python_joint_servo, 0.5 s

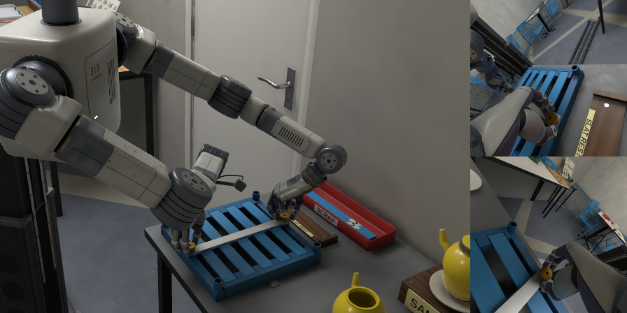R joints 55 -9 -102 77 74 -111 -151, 308 55 820, 0 0 -100, -41 -91 0, 22, tips 15 29 124, 24 66 125, 6 65 125, -10 40 66, -21 39 59. L joints 58 21 -72 42 82 -106 -155, 531 246 821, -1 -1 -100, 100 9 -1, 23, tips 15 -26 124, 24 -64 125, 6 -65 125, -10 -43 56, -22 -42 51. Torso joints 788. Base. Camera 569 -1024 1663, -13 88 -47, 98 17 5
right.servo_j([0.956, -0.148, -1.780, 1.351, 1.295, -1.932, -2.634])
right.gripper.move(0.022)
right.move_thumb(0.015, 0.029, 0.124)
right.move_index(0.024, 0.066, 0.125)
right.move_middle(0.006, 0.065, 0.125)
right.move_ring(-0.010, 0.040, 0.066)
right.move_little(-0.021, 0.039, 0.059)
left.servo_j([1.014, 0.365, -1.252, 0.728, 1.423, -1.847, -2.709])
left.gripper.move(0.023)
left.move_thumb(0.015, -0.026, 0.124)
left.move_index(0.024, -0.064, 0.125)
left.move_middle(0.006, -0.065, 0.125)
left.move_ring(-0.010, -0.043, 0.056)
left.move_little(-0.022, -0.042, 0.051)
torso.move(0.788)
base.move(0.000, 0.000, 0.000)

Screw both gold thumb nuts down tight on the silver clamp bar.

right.servo_j([0.813, 0.093, -1.457, 1.419, 1.449, -1.638, -1.803])
right.gripper.move(0.005)
right.move_thumb(0.018, 0.052, 0.116)
right.move_index(0.022, 0.052, 0.122)
right.move_middle(0.006, 0.053, 0.120)
right.move_ring(-0.010, 0.040, 0.060)
right.move_little(-0.021, 0.039, 0.054)
left.servo_j([0.781, 0.649, -0.956, 1.076, 1.662, -1.399, -1.717])
left.gripper.move(0.035)
left.move_thumb(0.015, -0.021, 0.124)
left.move_index(0.024, -0.071, 0.125)
left.move_middle(0.006, -0.072, 0.125)
left.move_ring(-0.010, -0.041, 0.064)
left.move_little(-0.021, -0.040, 0.056)
